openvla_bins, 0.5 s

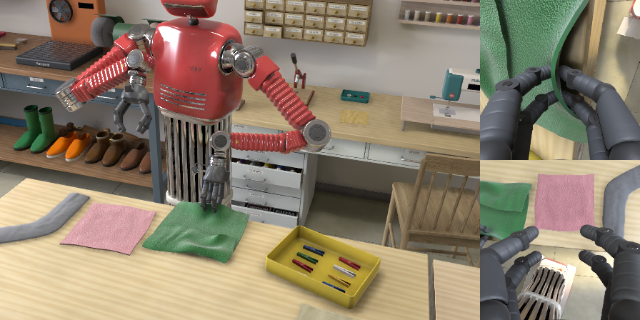R -374 -110 1803, -12 99 -9, -99 -10 14, 49, tips 18 -33 146, 18 32 147, -18 33 147, -18 -33 147. L -101 165 1826, -15 98 9, 27 -5 96, 0, tips 18 4 147, 18 -12 147, -18 -6 147, -18 5 147. Camera 1074, 2 -87 -49

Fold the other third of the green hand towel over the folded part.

128 128 128 128 128 128 100 128 128 128 128 128 128 128 128 128 128 128 128 130 125 133 128 128 128 0 128 128 128 128 128 128 128 128 128 128 128 128
